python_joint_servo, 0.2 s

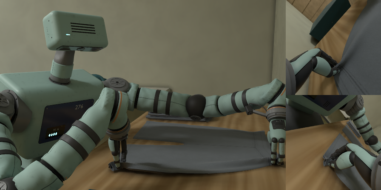R joints 75 34 -30 118 137 -119 11, 405 -20 19, -1 0 -100, -49 87 0, 0, tips 11 35 104, 18 47 105, 4 48 105. L joints 85 53 -27 52 119 -102 -18, 715 287 15, 0 0 -100, -49 87 0, 1, tips 12 -28 105, 18 -42 106, 3 -41 106. Torso joints 85. Base. Camera 1002 -621 325, -64 76 -14, 76 65 0
right.servo_j([1.304, 0.596, -0.530, 2.062, 2.390, -2.082, 0.197])
right.gripper.move(0.000)
right.move_thumb(0.011, 0.035, 0.104)
right.move_index(0.018, 0.047, 0.105)
right.move_middle(0.004, 0.048, 0.105)
left.servo_j([1.485, 0.920, -0.473, 0.915, 2.079, -1.772, -0.310])
left.gripper.move(0.001)
left.move_thumb(0.012, -0.028, 0.105)
left.move_index(0.018, -0.042, 0.106)
left.move_middle(0.003, -0.041, 0.106)
torso.move(0.085)
base.move(0.000, 0.000, 0.000)

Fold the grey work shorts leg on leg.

right.servo_j([1.376, 0.604, -0.538, 2.058, 2.427, -2.061, 0.234])
right.move_thumb(0.018, 0.068, 0.083)
right.move_index(0.016, 0.025, 0.093)
right.move_middle(0.004, 0.035, 0.099)
left.servo_j([1.496, 0.933, -0.471, 0.922, 2.097, -1.794, -0.293])
left.gripper.move(0.000)
left.move_thumb(0.018, -0.065, 0.084)
left.move_index(0.014, -0.016, 0.089)
left.move_middle(0.005, -0.028, 0.097)
